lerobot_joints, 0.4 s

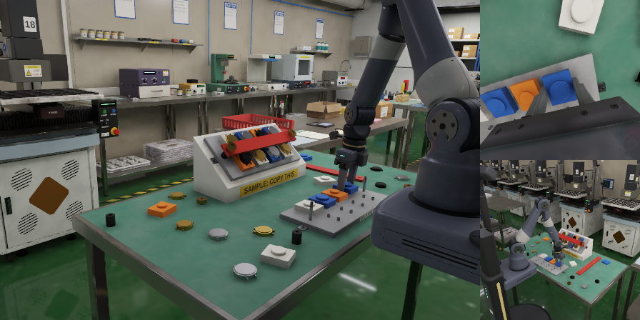R joints 24 41 116 6 19 -30, 373 -134 36, 9 0 -100, 1 -100 1, 49. Torso joints 527. Base. Camera -129 871 404, 66 -70 -27, -72 -69 3
{"j1.pos": 24.3, "j2.pos": 40.5, "j3.pos": 115.7, "j4.pos": 5.7, "j5.pos": 19.1, "j6.pos": -30.3, "grip.pos": 45, "t1.pos": 526.7, "forward.pos": 0.0, "left.pos": 0.0, "turn_left.pos": 0.0}

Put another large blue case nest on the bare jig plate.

{"j1.pos": 24.3, "j2.pos": 41.8, "j3.pos": 115.4, "j4.pos": 6.2, "j5.pos": 18.2, "j6.pos": -31.1, "grip.pos": 35, "t1.pos": 526.7, "forward.pos": 0.1, "left.pos": -0.1, "turn_left.pos": 0.0}
